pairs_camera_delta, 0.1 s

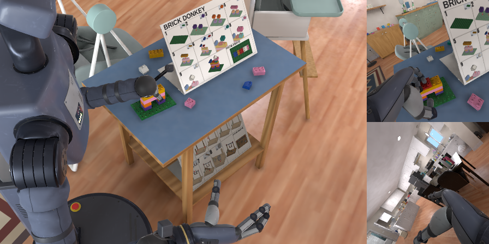R 125 164 880, 51 -71 49, 86 42 -29, 96, tips 15 -12 123, 21 106 124, 4 106 125, -13 107 122, -28 104 102. L -105 -111 1551, 32 43 84, 54 64 -54, 26, tips 17 -19 107, 16 -75 108, 6 -43 74, -10 -41 64, -21 -39 59. Base. Camera 1936, -1 -64 -77

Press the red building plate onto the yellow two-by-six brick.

R: position x=+0 y=+0 z=+0 | L: position x=+0 y=+5 z=+5 rotation rx=-0.1 ry=+0.1 rz=+0.0 grip=+1 thumb thumb_x=+0 thumb_y=+0 thumb_z=+0 index index_x=+0 index_y=+0 index_z=+0 middle middle_x=+0 middle_y=+0 middle_z=+0 ring ring_x=+0 ring_y=+0 ring_z=+1 little little_x=+0 little_y=+0 little_z=+1 | base forward=+0 left=+0 turn_left=+0.0
